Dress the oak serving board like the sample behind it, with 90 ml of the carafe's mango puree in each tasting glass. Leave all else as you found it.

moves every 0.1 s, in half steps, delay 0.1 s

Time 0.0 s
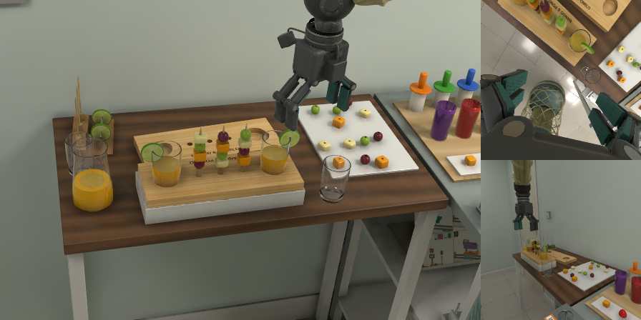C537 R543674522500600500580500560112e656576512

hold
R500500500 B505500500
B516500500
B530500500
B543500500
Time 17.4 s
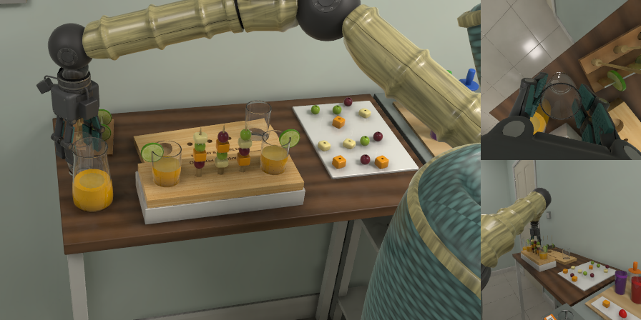C537 R430722552500600500564501577057e547633545

R500490500
R502480500
R506468503
R517462508
R536466518e535468520
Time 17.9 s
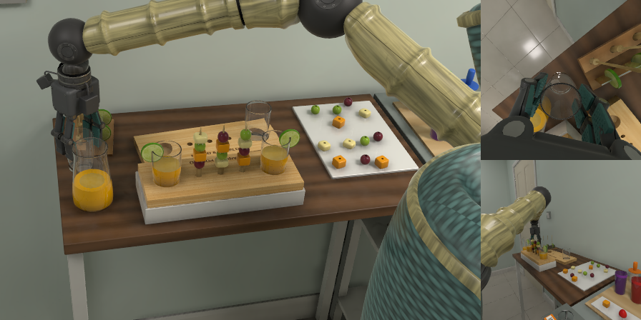C537 R431718552500600500564500577057e548631545

R557474526e552464536
R577482538e568458545
R592492544e578456547
R598494545e584460547
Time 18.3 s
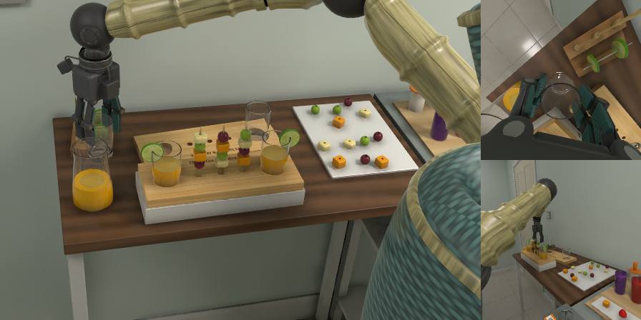C537 R443712558499600500564500577057e559622552

R598494543e581464543
R587494540e575470536
R572496534e561478527
R549502523e540490520
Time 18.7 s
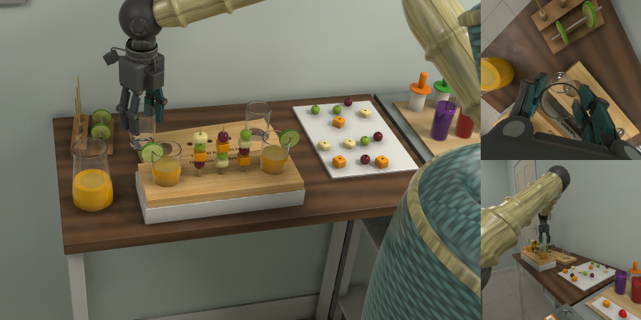C537 R463711567499600500564501577057e578614561

R530506515
R513506507
R502504502
R500502498
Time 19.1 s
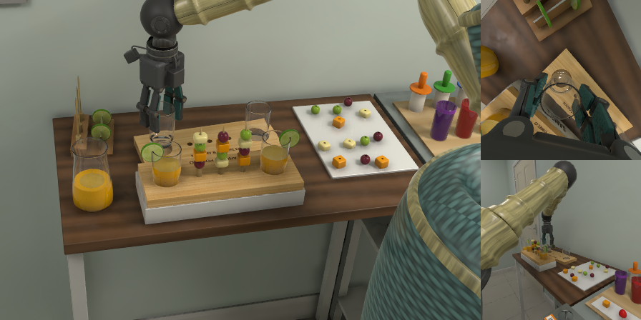C537 R471712571499600500564501577057e584612565

hold
hold
R500500500
hold
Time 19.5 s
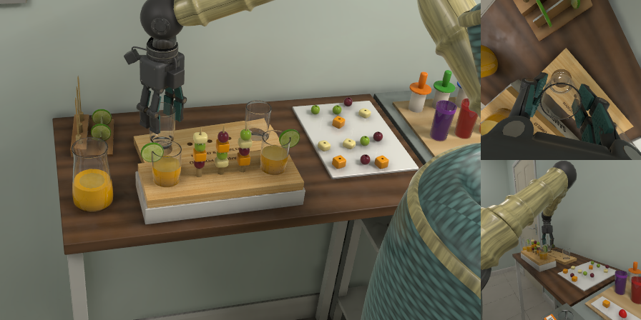C537 R471713571500600500564500577057e584612564

hold
hold
R500506500
R498516502
R498522502
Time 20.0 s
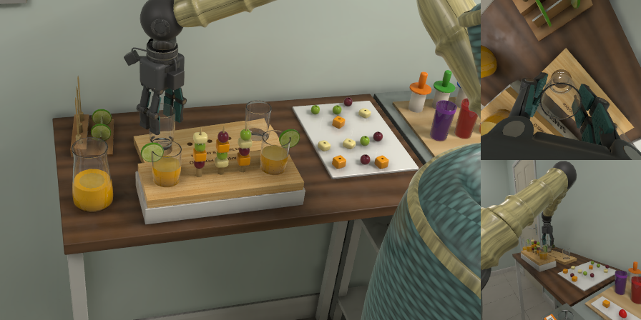C537 R471714571500600500564500577057e584613565

R498522500
R500518498
R502514500
R502508500
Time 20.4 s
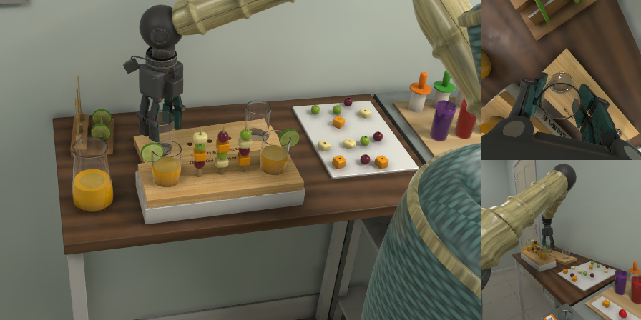C537 R471719571500600500564500577057e582614565

hold
hold
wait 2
R500502500
R500504500
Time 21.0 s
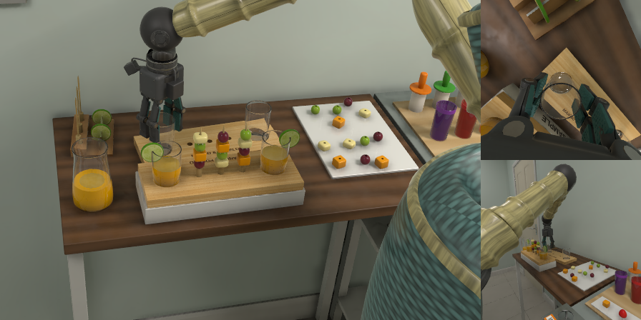C537 R471719571500600500564500577057e582615565

hold
R500500498500500500520
hold
hold
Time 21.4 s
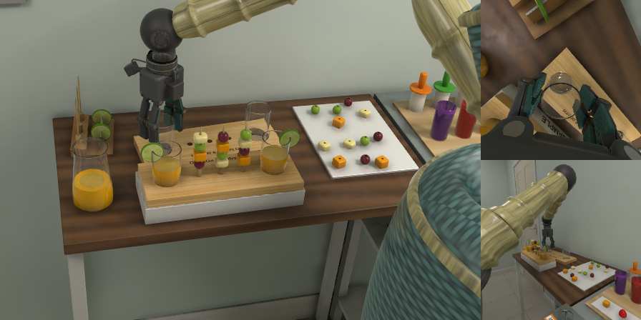C537 R471720571500600500564500577071e582615565

hold
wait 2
R500492500
R500480500e504498502
R500466496498502498500e506494499
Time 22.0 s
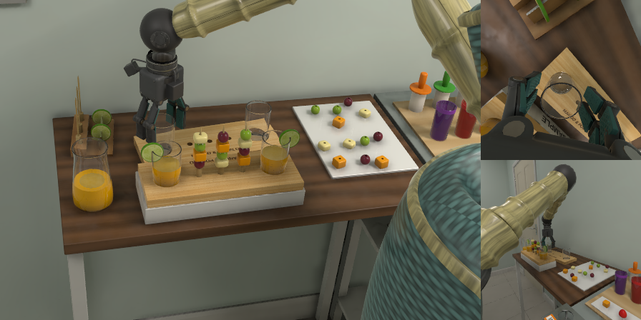C537 R471720571500600500564500577077e582615565

R497456492496504496500e504490496
R494452485491508495500
R491456475485512492500
R486466469479516488500
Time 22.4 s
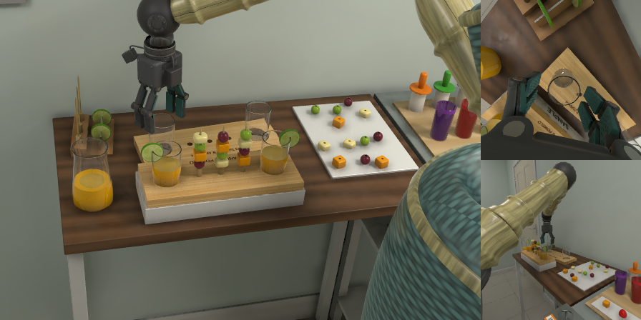C537 R470711570502600496566502575077e583613564

R482474468476520487508
R478482466474522487500
R476484465474522487500
R474486469472522487500e466542504
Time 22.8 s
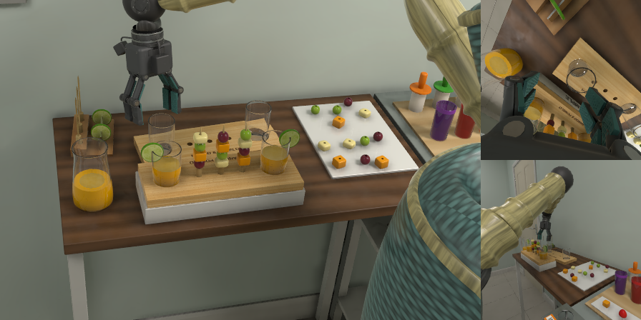C537 R467704562509597478577507564086e577617563

R473488473472522485500e464548506
R469492475472522485500e462550502
R465494476474522487507e462550500
R463496476474520487500
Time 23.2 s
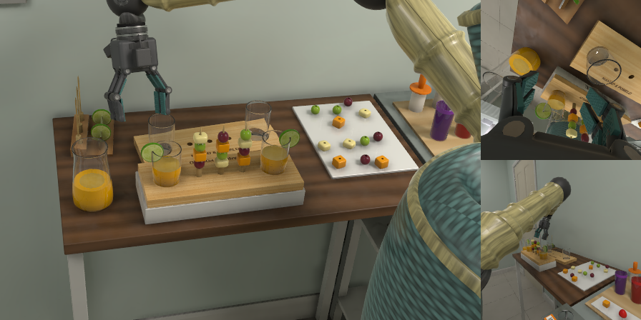C537 R461701556514589457587510548085e570626564

R461498478474522487500
R460502482474522487500
R458504483472522487500
R454506485472522487500
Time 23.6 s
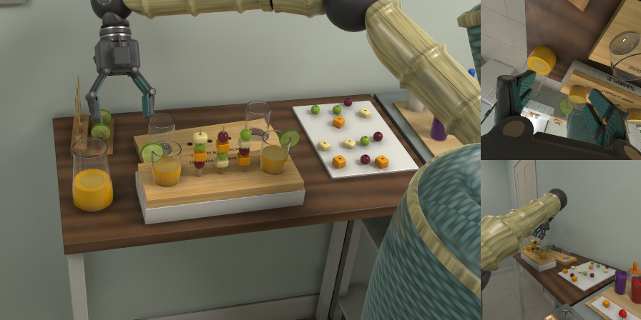C537 R452701552514577438595508531092e561638563

R454508485474520487507
R460512480479518488500
R469518475483516492500
R481518472487512495500
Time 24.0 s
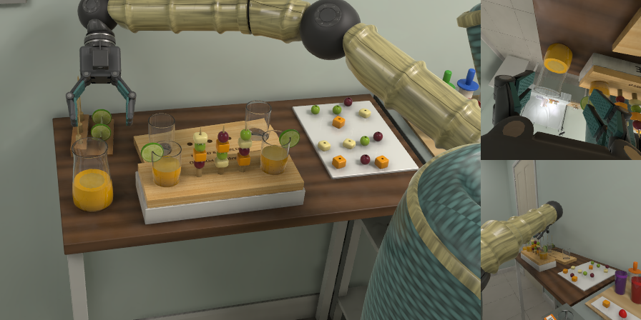C537 R442702548511563423599502515099e552651560

R489518475494506497500
R496512482498502498500
R499508488
R502504496
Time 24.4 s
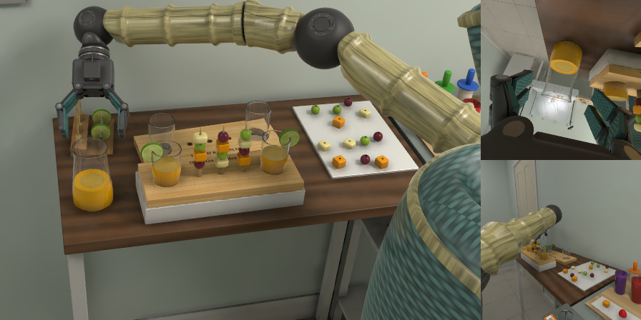C537 R439706543508557419600500510099e550655560

hold
hold
hold
R502502496
R501506490
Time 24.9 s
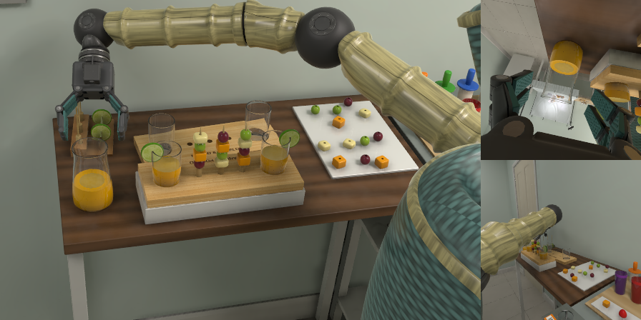C537 R440706542508557419600500510099e550655560

R502516480
R502524468e509502509
R503530459
R505534455500500500493
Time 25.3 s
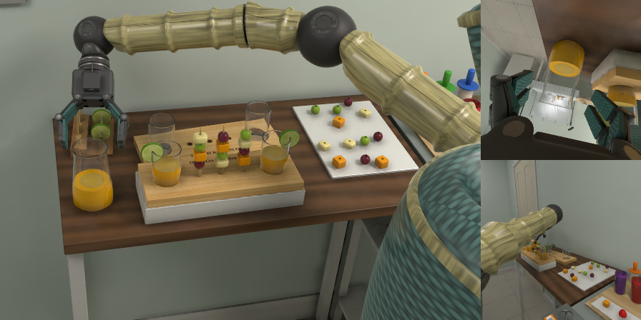C537 R440710538508558419600500510099e551655561

R505530455
R504524463
R501516476
R501508488
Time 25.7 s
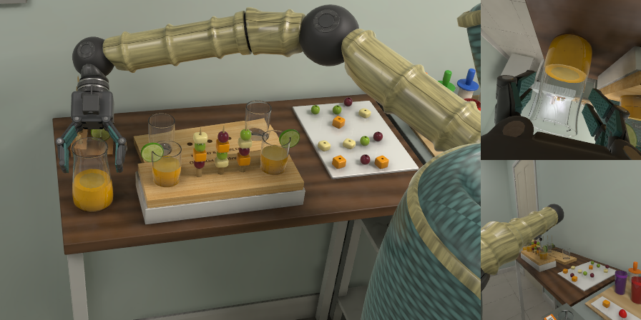C537 R441716529508558419600500510092e552654562

R501502494
hold
R500500500
R500500500500500500469
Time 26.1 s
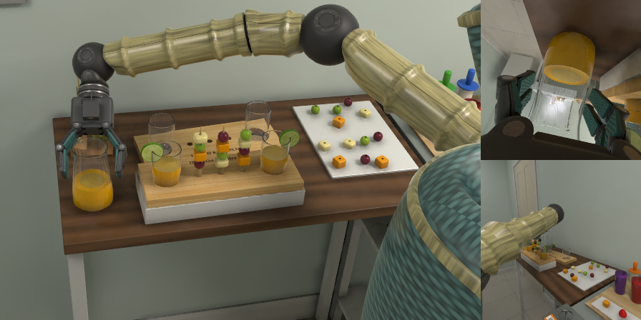C537 R441717527508557419600500510092e553654562

R500500500
hold
hold
hold
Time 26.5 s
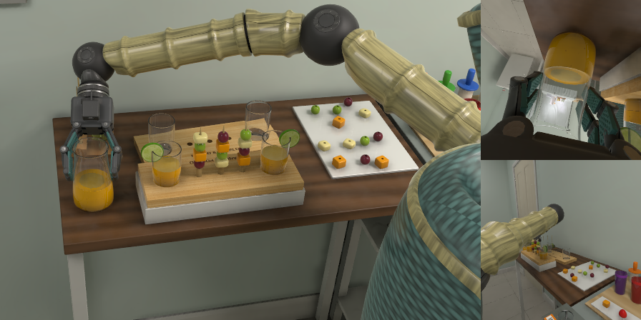C537 R441717527508557419600500510075e553654562

hold
R500492500
R500480500
R502456502
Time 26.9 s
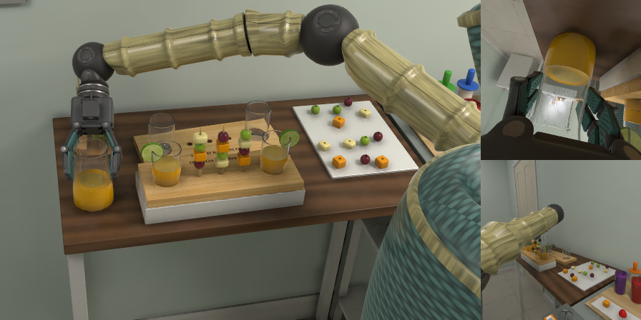C537 R441717527508557419600499510075e553654562

R507434507504500500500
R514418520510500497500e518446496
R522414534515500492500e519442494
R532422551521500490500
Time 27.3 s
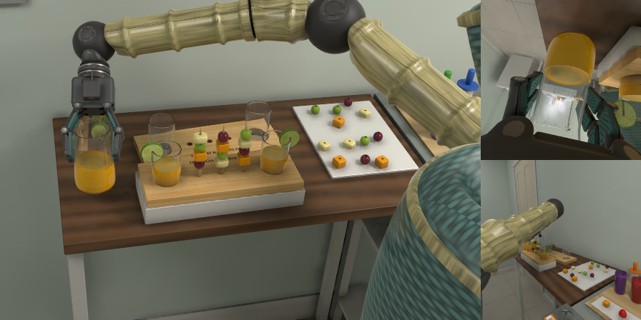C537 R443705529509560421600498510075e555645561

R541436562527500489500
R546450571531500486500
R549464575532498484500
R549478577534498484500
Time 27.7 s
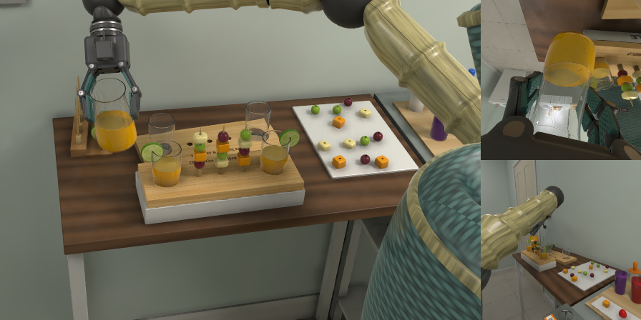C537 R451691542514573434599488508075e560631559

R549488577534500484500e515460488
R549498577534500484500
R551510577534500484500
R549520577534498484500
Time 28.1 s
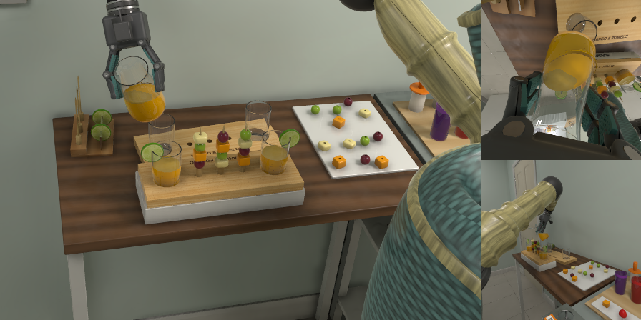C537 R462688559524585454597475503075e564622556

R549528575536498484500
R549540575534500484500e501488492
R546550571532500484500e500496498
R537558560527500487500e496502498
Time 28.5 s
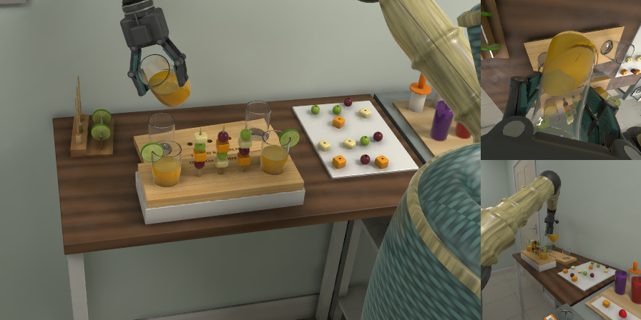C537 R473695576534591476593464495075e565617553

R527558541521498490500e492508499
R515552522513498494500e492512499
R507542511508500497500
R502526504
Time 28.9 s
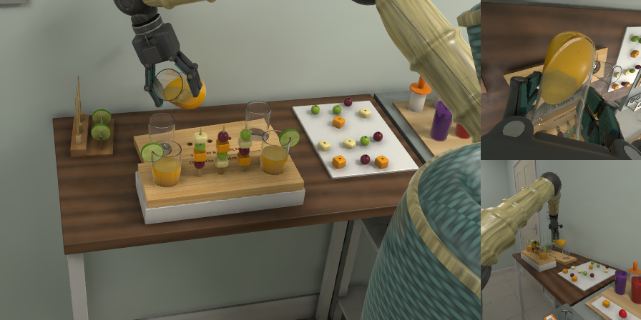C537 R479707586541591490590459490075e564618554

R500512500
hold
hold
hold
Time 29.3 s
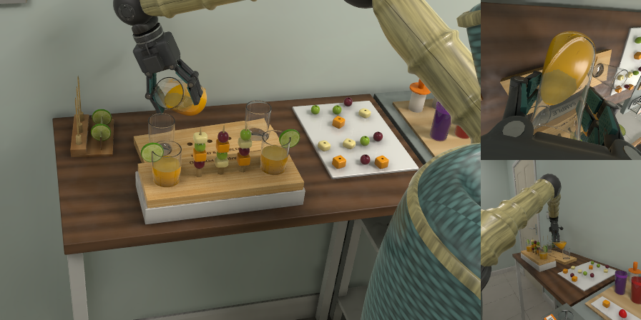C537 R479711586541591491590458489075e563620554

R502496498508500497500
R502496498513500494500
R500494496515500492500
R500492496517500492500
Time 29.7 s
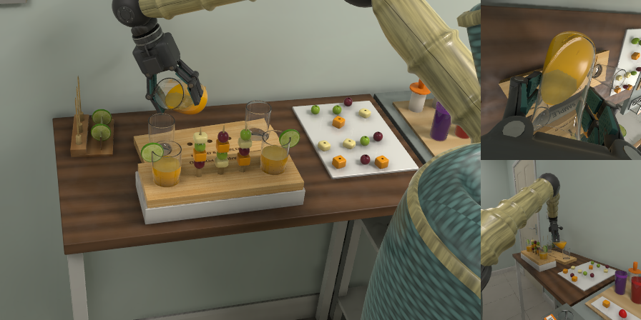C537 R479711586543590495589457487075e562618552

R500492496517500492500
R500492496515500492500
R498496496511500495500
R498498498510498497500
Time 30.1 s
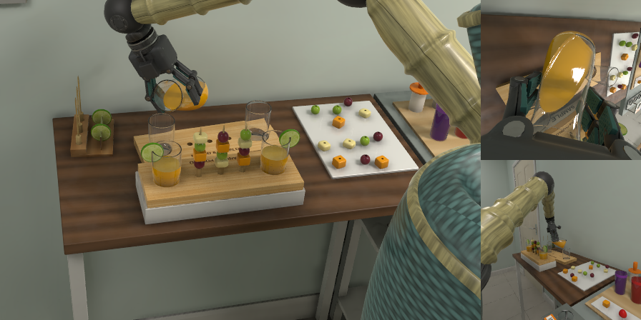C537 R479710585548588505587454482075e558616546

R500496500508500497500
R500494498508500497500
R500494496508500497500
R500494496506500497500
